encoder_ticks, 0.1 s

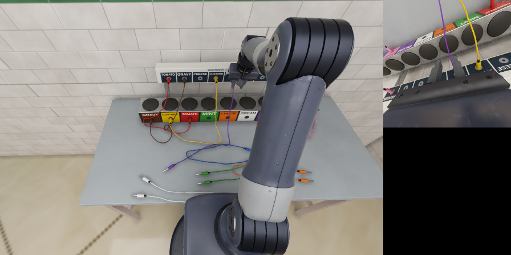R joints 6 38 75 1 52 -3, 618 -53 1042, 27 -1 -96, 5 100 0, 28. Torso joints 557. Base. Head 0 55. Camera 13 154 1571, 57 0 -82, 0 -100 0
2115,2484,2896,2062,2636,2008,28,557,0,0,2048,2049,2673

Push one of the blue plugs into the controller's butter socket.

2131,2434,3043,2013,2554,2192,28,557,0,0,2048,2049,2673
